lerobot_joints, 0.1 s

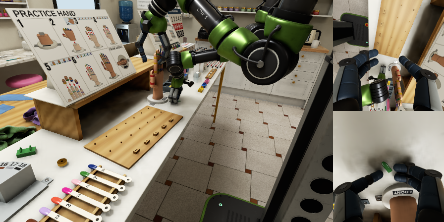R joints -19 9 66 -40 -90 -66, 488 -164 0, 3 -3 -100, 0 100 -3, 20, tips 0 -19 129, 12 18 131, -12 18 130. L joints -20 2 122 -16 -87 -160, 488 104 272, 0 0 -100, 100 8 0, 45, tips 0 32 146, 12 -30 146, -12 -30 146. Torso joints 814. Base. Camera 171 727 433, 34 -82 -46, -92 -40 4
{"right_j1.pos": -18.5, "right_j2.pos": 9.4, "right_j3.pos": 66.4, "right_j4.pos": -39.7, "right_j5.pos": -89.9, "right_j6.pos": -65.7, "right_grip.pos": 16, "right_thumb_x.pos": 0.0, "right_thumb_y.pos": -19.2, "right_thumb_z.pos": 129.3, "right_index_x.pos": 11.5, "right_index_y.pos": 17.7, "right_index_z.pos": 130.8, "right_middle_x.pos": -11.5, "right_middle_y.pos": 18.0, "right_middle_z.pos": 130.3, "left_j1.pos": -20.1, "left_j2.pos": 2.3, "left_j3.pos": 122.2, "left_j4.pos": -15.8, "left_j5.pos": -87.0, "left_j6.pos": -159.7, "left_grip.pos": 36, "left_thumb_x.pos": 0.0, "left_thumb_y.pos": 32.1, "left_thumb_z.pos": 145.8, "left_index_x.pos": 11.5, "left_index_y.pos": -30.4, "left_index_z.pos": 146.1, "left_middle_x.pos": -11.5, "left_middle_y.pos": -30.1, "left_middle_z.pos": 146.4, "t1.pos": 814.4, "forward.pos": 0.0, "left.pos": 0.0, "turn_left.pos": 0.0}

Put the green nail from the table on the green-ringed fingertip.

{"right_j1.pos": -18.5, "right_j2.pos": 9.5, "right_j3.pos": 65.9, "right_j4.pos": -39.7, "right_j5.pos": -89.7, "right_j6.pos": -65.5, "right_grip.pos": 11, "right_thumb_x.pos": 0.0, "right_thumb_y.pos": -15.1, "right_thumb_z.pos": 129.3, "right_index_x.pos": 11.5, "right_index_y.pos": 13.7, "right_index_z.pos": 130.7, "right_middle_x.pos": -11.5, "right_middle_y.pos": 14.0, "right_middle_z.pos": 130.3, "left_j1.pos": -20.1, "left_j2.pos": 2.3, "left_j3.pos": 122.1, "left_j4.pos": -15.7, "left_j5.pos": -87.0, "left_j6.pos": -159.7, "left_grip.pos": 36, "left_thumb_x.pos": 0.0, "left_thumb_y.pos": 32.1, "left_thumb_z.pos": 145.8, "left_index_x.pos": 11.5, "left_index_y.pos": -31.0, "left_index_z.pos": 145.9, "left_middle_x.pos": -11.5, "left_middle_y.pos": -29.9, "left_middle_z.pos": 146.3, "t1.pos": 814.3, "forward.pos": 0.0, "left.pos": 0.0, "turn_left.pos": 0.0}
